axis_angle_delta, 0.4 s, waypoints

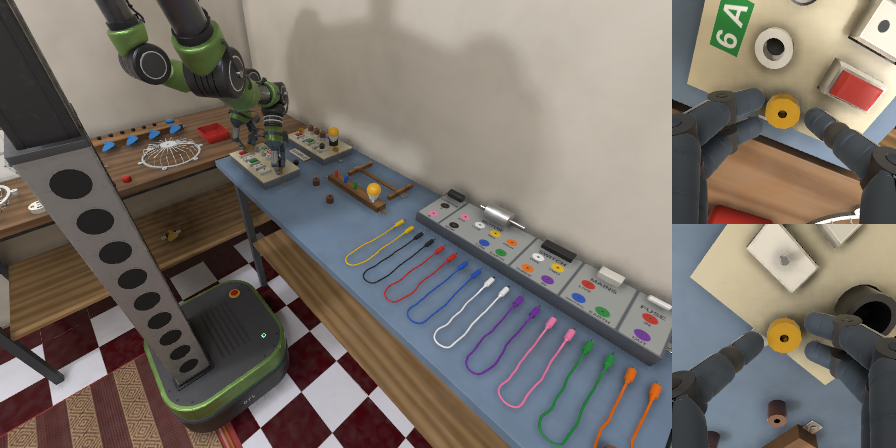R 418 42 859, 2 3 -100, 64 76 3, 29, tips 0 -23 145, 12 23 146, -12 22 146. L 416 277 859, 3 1 -100, -94 -35 -4, 29, tips 0 24 145, 12 -22 147, -12 -22 147. Base. Camera -31 -824 1413, 48 59 -65, 77 -64 0

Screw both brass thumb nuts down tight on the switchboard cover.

right position: 0.1 0.0 0.0; rotation: -0.01 0.00 1.00 60.2; gripper: 2.9; thumb: 0.0 0.1 0.0; index: 0.0 0.0 0.0; middle: 0.0 0.0 0.0
left position: 0.0 -0.1 0.0; rotation: -0.01 0.00 1.00 60.3; gripper: 2.8; thumb: 0.0 0.0 0.0; index: 0.0 0.0 0.0; middle: 0.0 0.0 0.0
base: 0.0 0.0 0.0
